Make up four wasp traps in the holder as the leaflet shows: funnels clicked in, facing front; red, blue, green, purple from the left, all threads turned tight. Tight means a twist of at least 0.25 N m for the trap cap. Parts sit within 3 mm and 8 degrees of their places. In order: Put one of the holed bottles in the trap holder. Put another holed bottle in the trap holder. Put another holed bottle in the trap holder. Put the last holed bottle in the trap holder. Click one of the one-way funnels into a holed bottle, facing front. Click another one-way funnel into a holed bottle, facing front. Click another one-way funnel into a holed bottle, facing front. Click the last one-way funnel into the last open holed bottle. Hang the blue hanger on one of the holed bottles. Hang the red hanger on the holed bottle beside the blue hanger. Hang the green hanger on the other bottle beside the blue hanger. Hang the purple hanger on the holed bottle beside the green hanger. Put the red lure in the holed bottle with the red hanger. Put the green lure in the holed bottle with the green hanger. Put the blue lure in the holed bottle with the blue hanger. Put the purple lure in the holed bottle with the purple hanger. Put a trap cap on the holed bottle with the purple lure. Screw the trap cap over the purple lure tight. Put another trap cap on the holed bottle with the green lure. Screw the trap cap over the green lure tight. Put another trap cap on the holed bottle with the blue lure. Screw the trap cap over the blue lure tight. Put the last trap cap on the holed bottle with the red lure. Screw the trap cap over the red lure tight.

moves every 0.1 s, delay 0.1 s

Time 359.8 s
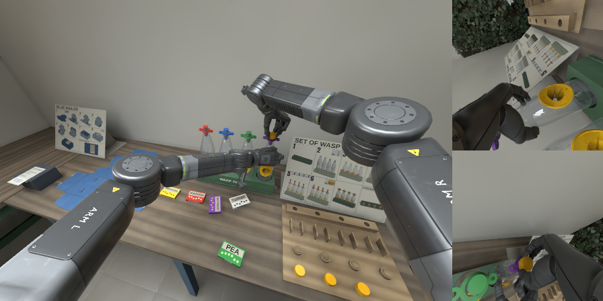C537 R548584390500600500586500552023t515528624i523566624m506567625r489543556l478542551e567535309 L548609388525537589404500527053t515487625i524418626m506420625r490457556l478459551e450567311 E500536

R499498499500502500500t500502500i500499500m500499500
R500498499500504500500t500499500i500501500m500501500r500499500
R500498498500504500500t500499500i500502500m500501500
R499499498500497500500t500499500i500502500m500502500
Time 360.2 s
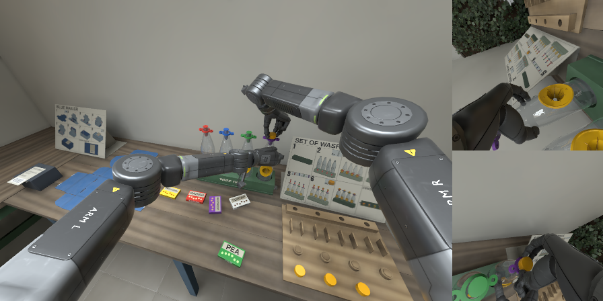C537 R548583390500600500587500549026t515526624i524567625m506568625r490543556l478542551e566535309 L548609388525537589404500527053t515487625i524418626m506420625r490457556l478459551e450567311 E500536

R500499498500477500500t500498500i500502500m500502500
R500499499500456500500t500494500i500506500m500505500r500499502l500499501e548493488
R501498498500443500500m500504500r500497503l501497503
R500498498500439500500r500499506l500498504
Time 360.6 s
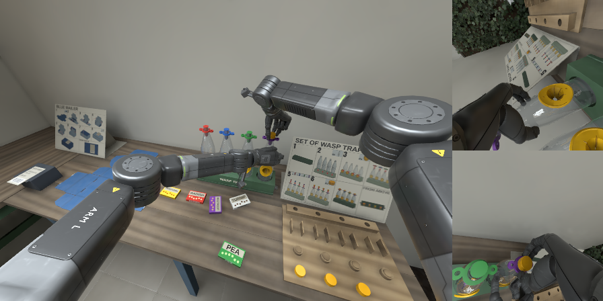C537 R548584390500600499565500576034t515523624i524572625m506572625r490542557l478541551e575534307 L548609388525537589404500527053t515487625i524418626m506420625r490457556l478459551e451567311 E500536

R500498498500440501500i500500501m501501500r500499504l501498504e547512484
R499498499501442501500r500500503l501499505
R498498499501445501500r500500502
R498498499501448500500r500500502l500501503
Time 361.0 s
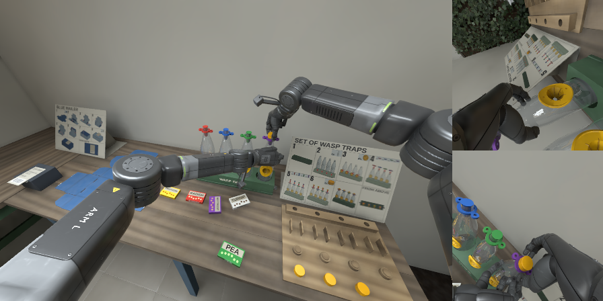C537 R548584390500600499494501600038t515520624i524573626m506574625r490540562l479539557e593537301 L548609388525537589404500527053t515487625i524418626m506420625r490457556l478459551e450567311 E500536

R499499499501450500500t500505500i500494499m500495500r500500504l500500502
R499499499501450501500t500510500i500489499m500489500r500500503
R499499499501452501500t500511500i500494500m500488500
R499499499501467500500t500503500i500496500m500495500
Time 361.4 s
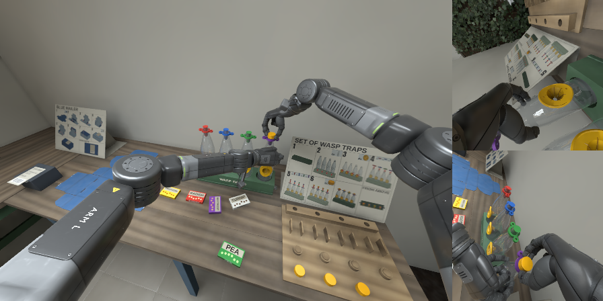C537 R548583390500600500434500575026t515526624i524566625m507567626r490540566l479539560e595545302 L548610388525537589404500527053t515487625i524418626m506420625r490457556l478459551e450567311 E500536

R499499499500488500500t500503499i499499500m500498499
R499499498500515499500t500513496i499494498m499494497r500500498l500501498
R500499498500535499500t501523493i498490497m499490495r500500497l501500497
R500499498500546499500t502525491i498489496m499488494r500500497l501501497
